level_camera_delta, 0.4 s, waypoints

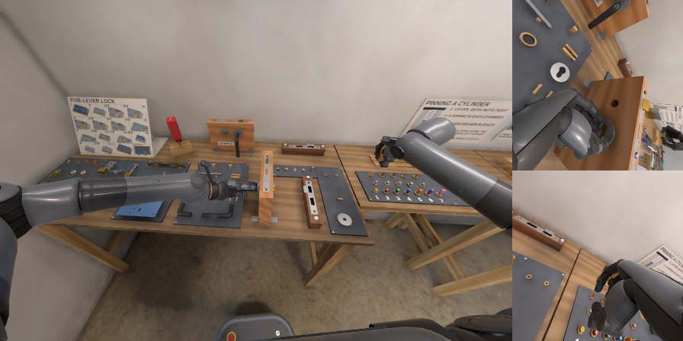R 483 449 495, 0 100 0, 32 0 95, 8, tips 18 29 108, 25 63 109, 6 44 75, -13 40 66. L -10 493 403, 100 -1 -7, -5 -75 -66, 25, tips 16 -24 124, 25 -68 125, 6 -63 123, -14 -43 57. Base. Camera 613, 0 71 70, 100 0 0

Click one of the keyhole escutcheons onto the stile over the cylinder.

R500500500500500500501t500500500i500500500m500500500r500500499 L503500500500500500485t501494499i499507499m500499500r500500500 B500500500
